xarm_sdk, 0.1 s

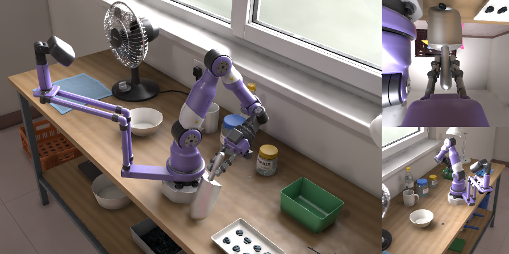R -82 -90 151, -63 58 -51, -65 -76 -7, 18. Camera -1056 -85 924, 84 6 -55, 8 -100 2
arm.set_servo_cartesian([-82.0, -90.5, 151.1, -172.5, 59.0, -33.9])
arm.set_gripper_position(191)

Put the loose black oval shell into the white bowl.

arm.set_servo_cartesian([-78.8, -98.9, 155.1, -172.7, 53.9, -31.6])
arm.set_gripper_position(0)
